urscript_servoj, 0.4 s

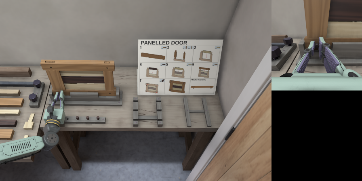R joints -56 99 122 120 29 -59 53, 858 -23 74, 98 -19 -2, -19 -98 0, 12. Torso joints 618. Base. Camera 105 -246 1078, 58 -13 -81, -18 -98 2
servoj([-0.9722, 1.7271, 2.1257, 2.0916, 0.5049, -1.0254, 0.9203])
rq_move(229)
set_torso([0.618])
set_base([0.000, 0.000, 0.0000])

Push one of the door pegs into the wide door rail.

servoj([-0.9636, 1.7205, 2.1221, 2.0741, 0.5052, -1.0208, 0.9183])
rq_move(255)
